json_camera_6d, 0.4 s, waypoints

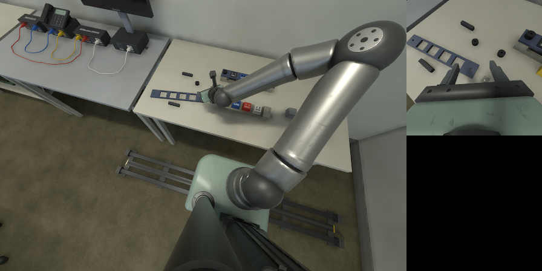R 13 -241 736, -31 -40 86, 91 -39 14, 72. Base. Camera 687, 0 -36 -93
{"arm": {"position": [0.013, -0.241, 0.736], "rotation": [-0.281, -0.828, -0.484, 0.909, -0.392, 0.143], "gripper": 0.072}, "base": [0.000, 0.000, 0.000]}

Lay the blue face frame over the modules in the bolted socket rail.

{"arm": {"position": [-0.059, -0.253, 0.741], "rotation": [-0.518, -0.655, -0.550, 0.623, -0.730, 0.282], "gripper": 0.072}, "base": [0.000, 0.000, 0.000]}
